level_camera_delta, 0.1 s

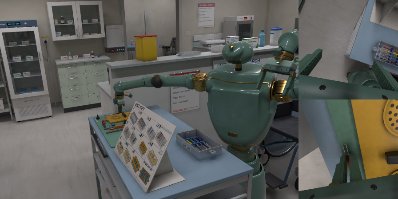R -257 655 1871, -8 98 20, 37 21 -91, 7. L 481 290 1016, -39 89 -22, -50 -1 87, 110. Base. Camera 679, -1 29 96, 100 5 0

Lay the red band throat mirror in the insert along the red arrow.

R500500500500500500493 L500500500 B500500500
